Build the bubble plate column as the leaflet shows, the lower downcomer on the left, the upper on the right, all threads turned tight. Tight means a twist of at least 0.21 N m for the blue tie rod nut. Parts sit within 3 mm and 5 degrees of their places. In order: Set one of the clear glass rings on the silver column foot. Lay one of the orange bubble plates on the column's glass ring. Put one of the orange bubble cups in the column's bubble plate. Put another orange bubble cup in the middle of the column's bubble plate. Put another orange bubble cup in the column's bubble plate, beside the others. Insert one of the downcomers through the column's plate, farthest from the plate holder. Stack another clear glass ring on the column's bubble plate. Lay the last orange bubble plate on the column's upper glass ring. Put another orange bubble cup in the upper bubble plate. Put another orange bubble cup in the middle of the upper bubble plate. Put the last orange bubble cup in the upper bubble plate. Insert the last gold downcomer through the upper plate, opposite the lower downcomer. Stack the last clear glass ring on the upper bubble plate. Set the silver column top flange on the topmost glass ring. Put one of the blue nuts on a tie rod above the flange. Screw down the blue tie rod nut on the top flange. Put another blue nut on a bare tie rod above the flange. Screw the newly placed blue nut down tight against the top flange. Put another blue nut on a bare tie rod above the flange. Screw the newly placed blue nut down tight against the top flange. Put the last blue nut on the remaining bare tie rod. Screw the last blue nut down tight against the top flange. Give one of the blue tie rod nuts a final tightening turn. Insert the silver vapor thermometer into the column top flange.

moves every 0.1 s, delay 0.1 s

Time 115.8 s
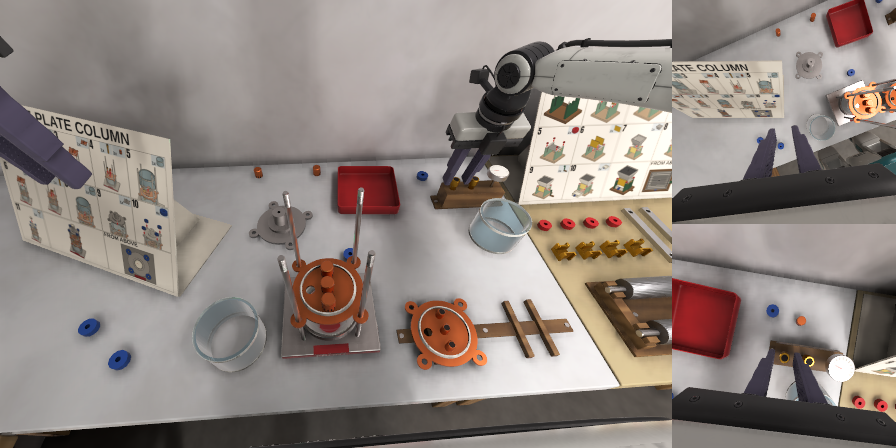C551 R570612378499598517600500506034e601526300 L424553315503599514598500481029e373503252 E496551

hold
R500500500500500500478
hold
hold
hold
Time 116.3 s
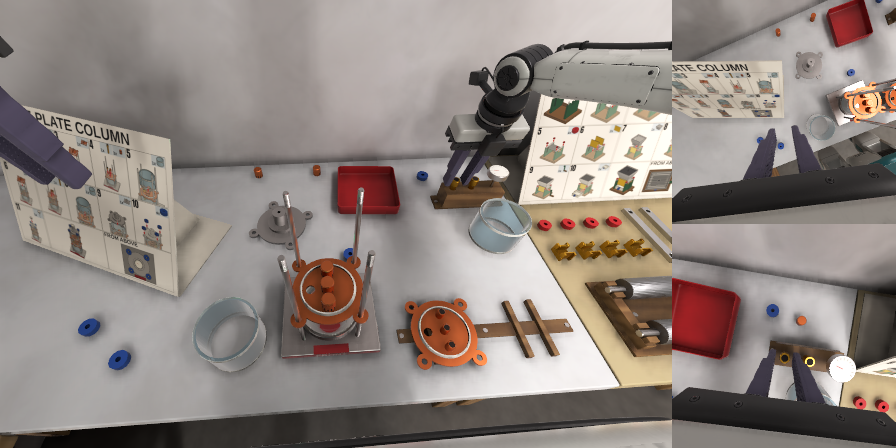C551 R570612378499598517600500506018e601526300 L424553315503599514598500481029e373503252 E496551

hold
hold
R500489500500500500493
R500477500
R500468500e501485497
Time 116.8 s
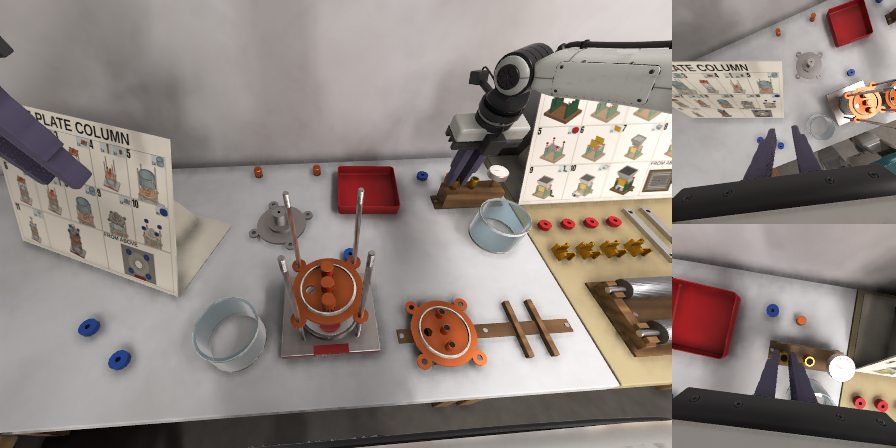C551 R570609378499598518600500506017e601524300 L424553315503599514598500481029e373503252 E496551

R499467499500499500500e501483496
R496467494500495500500e504484494
R491469488500491500500e506486493
R483474477499486500500e509487490
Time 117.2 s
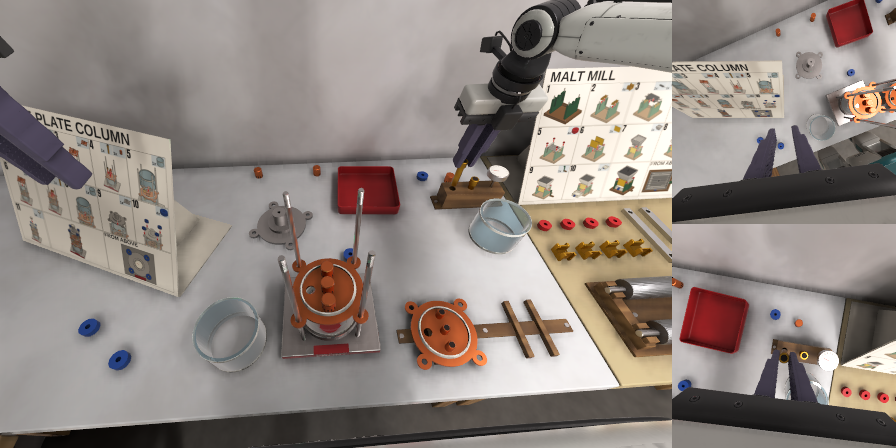C551 R569595376498598518599500511017e603517297 L424553315503599514598500481029e373503252 E496551

R475480467499481500500e512488487
R470483461500477500500
R468485458499473500500
R467485457499471500500
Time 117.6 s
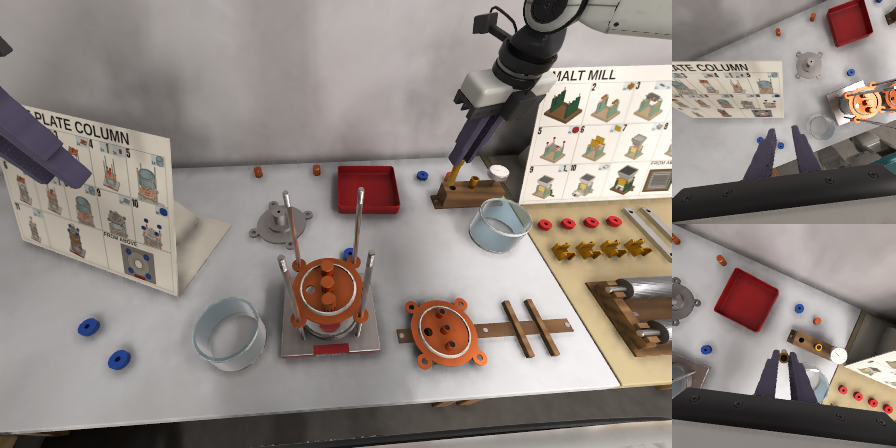C551 R557585362493598517591499541017e609512291 L424553315503599514598500481029e373503252 E496551

R467485457499469500500
R467485457499468500500e503493495
R467485457499468501500e500492497
R468485457499469501500e498492498
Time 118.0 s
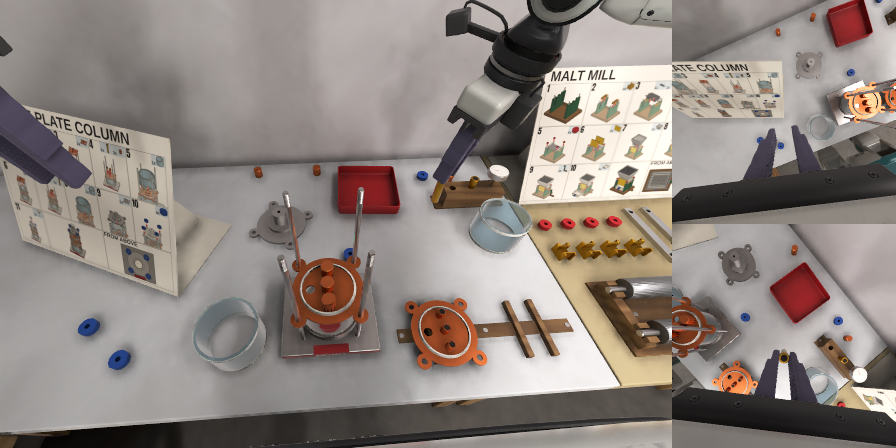C551 R543579343487598512562499578017e611509288 L424553315503599514598500481029e373503252 E496551

R468485457499470500500
R467485457499471500500
R467485456499472500500
R467484456499475500500
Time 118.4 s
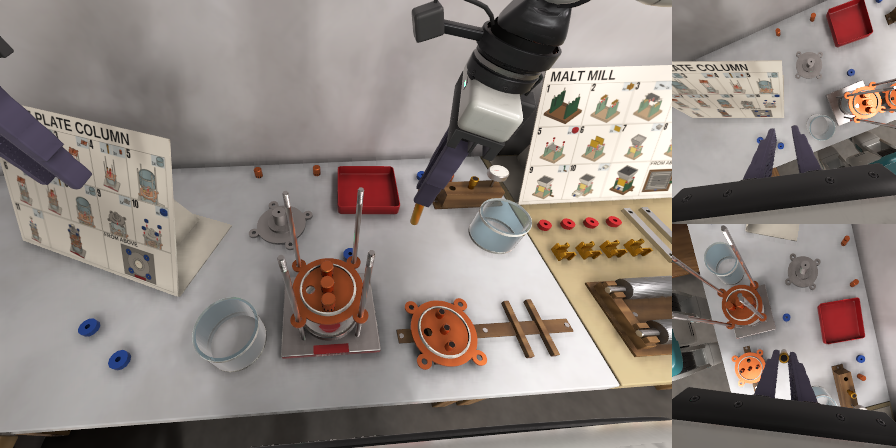C551 R529572324483599504522499598017e607506290 L424553315503599514598500481029e373503252 E496551

R465484459499479501500e481486508
R461487469499486501500e473483510
R456489480499493501500
R450493489
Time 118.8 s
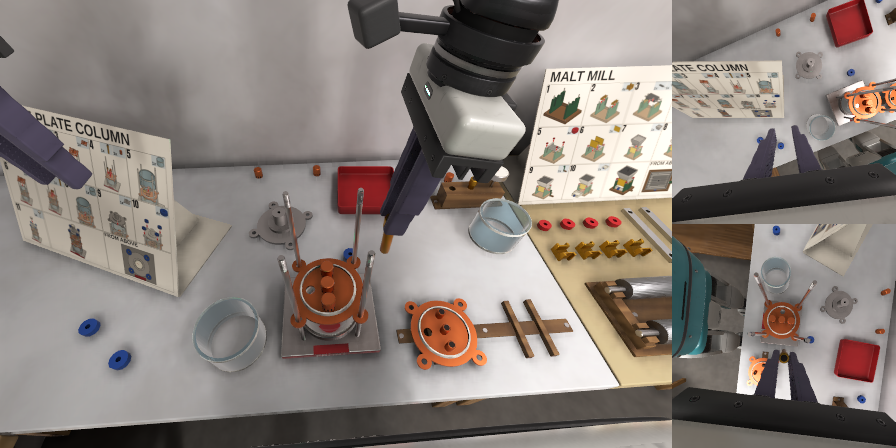C551 R512566308483599499495500600017e595499295 L424553315503599514598500481029e373503252 E496551

R448498494
R457508496e460494512
R470518498501500501500
R484531500
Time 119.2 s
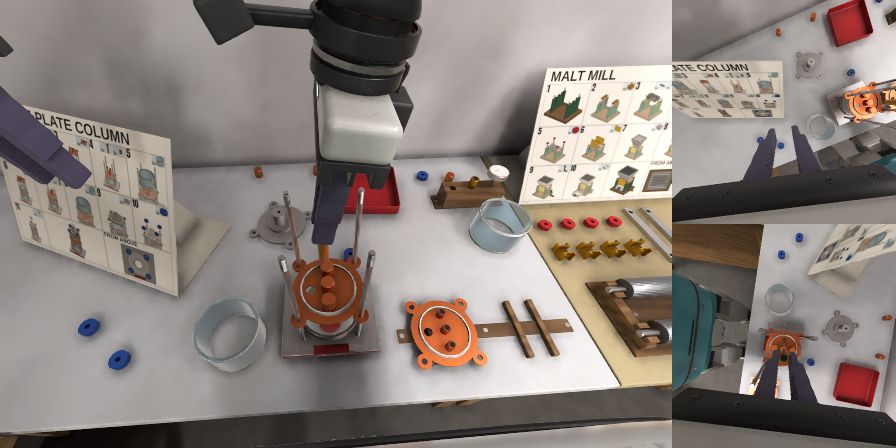C551 R492567305483599498493501600017e577497301 L424553315503599514598500481029e373503252 E496551

R494539501
R499534501
R500524500e498507504
R500512500
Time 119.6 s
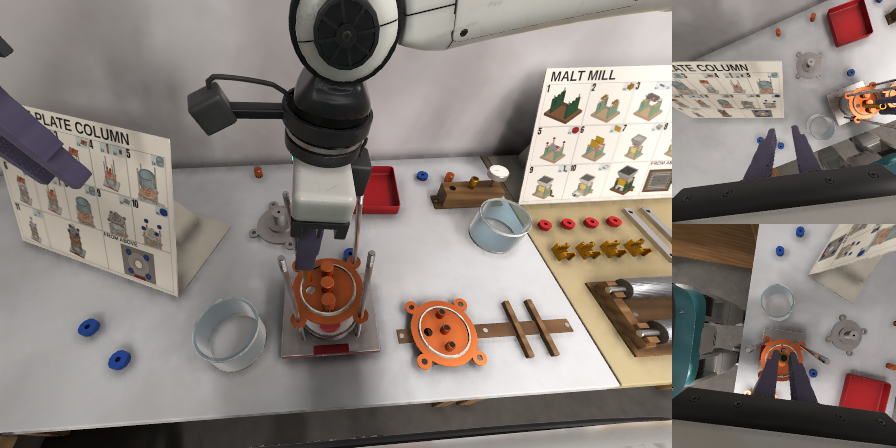C551 R489582305483598499493500600017e575502304 L424553315503599514598500481029e373503252 E496551

R500503500
hold
hold
R501506500
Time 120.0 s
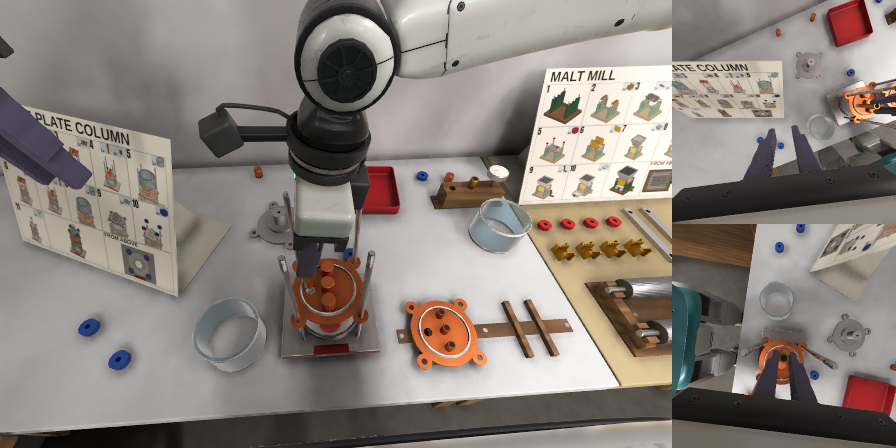C551 R489584305482598499494500600017e575502304 L424553315503599514598500481029e373503252 E496551

R501511501
R500512501
R500510500
hold
